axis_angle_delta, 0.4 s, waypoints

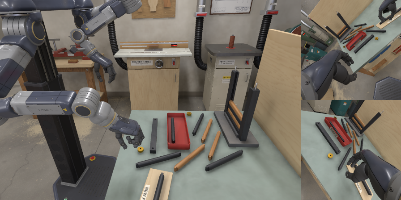R 475 -309 129, 1 -1 -100, 85 53 0, 21, tips 15 29 124, 24 64 125, 7 65 125, -10 40 66, -21 39 60. L 253 2 248, 0 1 -100, -100 0 0, 33, tips 15 -23 124, 23 -71 125, 6 -70 125, -10 -41 66, -22 -39 59. Base. Camera 671 -783 578, -20 86 -47, 98 22 -3

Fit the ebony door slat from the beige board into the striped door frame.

right position: 0.5 -0.5 -0.3; rotation: 0.04 0.04 -1.00 1.5; gripper: 2.7; thumb: 0.0 -0.5 0.0; index: 0.0 0.5 0.0; middle: 0.0 0.5 0.0; ring: 0.0 0.0 -0.1; little: 0.0 0.0 0.0
left position: 0.0 0.1 0.0; rotation: -0.95 0.09 0.28 0.1; gripper: 3.4; thumb: 0.0 0.0 0.0; index: 0.0 0.0 0.0; middle: 0.0 0.0 0.0; ring: 0.0 0.0 -0.1; little: 0.0 0.0 0.0
base: 0.0 0.0 0.0
